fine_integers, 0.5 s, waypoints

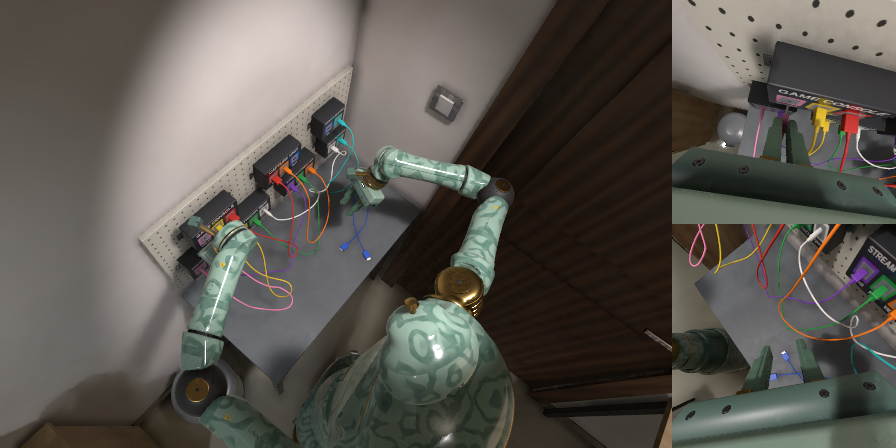R 427 -370 1065, 25 44 -86, 87 -50 0, 34. L 610 -14 1139, 50 -2 -87, -5 -100 -1, 8. Base. Camera 198 195 2103, 19 -42 -89, -80 -58 11
42651,-37022,106485,-24210,-14063,-6572,3376,61010,-1390,113897,30246,-845,8120,759,0,0,0

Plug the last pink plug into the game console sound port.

42663,-37009,106479,-24207,-14061,-6570,3376,62220,-1491,113960,30232,-850,8142,45,15,-6,-3
